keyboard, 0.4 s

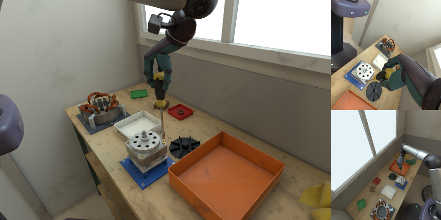R -28 209 494, 0 100 -1, -74 1 67, 26, tips 15 25 125, 23 65 125, 6 68 126, -10 43 56, -22 42 51. Base. Camera 1360, -3 51 86, 100 5 0

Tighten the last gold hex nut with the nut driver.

> f8 s1 q2 x15
